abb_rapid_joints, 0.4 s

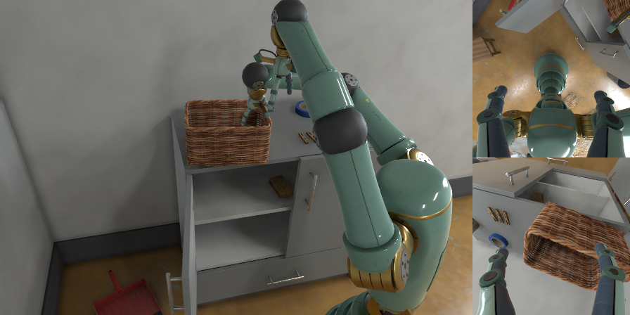R joints 133 21 -104 71 96 -112 -16, 490 -148 476, 12 -43 -90, 55 78 -30, 83, tips 0 -50 96, 0 49 97. L joints 166 2 -125 51 -23 115 -48, 358 19 638, 0 0 -100, 0 -100 0, 83, tips 0 50 96, 0 -49 97. Torso joints 227. Camera 77 708 1000, 40 -71 -58, -86 -51 3
T_ROB_R: MoveAbsJ [133.3,21.1,-104.4,70.9,95.9,-111.8,-16.2], vmax, fine, tool0;
T_ROB_R: g_MoveTo 83.2;
T_ROB_R: Set_thumb [0.0,-49.5,96.4];
T_ROB_R: Set_index [0.0,49.0,96.9];
T_ROB_L: MoveAbsJ [165.8,2.5,-124.6,50.6,-23.3,115.0,-47.7], vmax, fine, tool0;
T_ROB_L: g_MoveTo 83.2;
T_ROB_L: Set_thumb [0.0,49.7,96.4];
T_ROB_L: Set_index [0.0,-49.3,96.7];
Set_torso [226.7];

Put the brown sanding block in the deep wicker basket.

T_ROB_R: MoveAbsJ [110.2,13.0,-81.5,76.4,69.4,-109.3,23.5], vmax, fine, tool0;
T_ROB_L: MoveAbsJ [166.3,1.4,-125.7,48.3,-22.4,116.4,-48.7], vmax, fine, tool0;
Set_torso [221.4];
